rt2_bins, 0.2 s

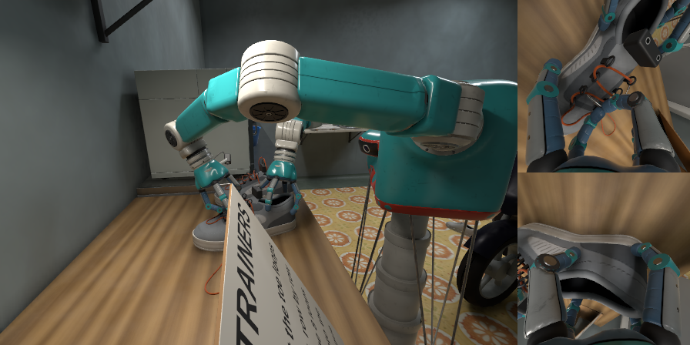R 372 196 62, 8 41 -91, -99 13 -3, 83, tips 0 -50 123, 56 0 123, 0 47 123, -56 0 123. L 463 292 92, -49 -4 -87, -72 -56 42, 0, tips 0 6 111, 76 0 121, 0 -7 112, -76 0 122. Base. Camera 207 803 364, 31 -90 -30, -95 -32 -3

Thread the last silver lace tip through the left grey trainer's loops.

0 128 128 128 128 128 128 117 128 128 128 128 128 128 128 128 128 128 128 128 128 126 127 128 128 127 254 128 128 128 128 128 128 128 128 128 128 128 128 128 128 128
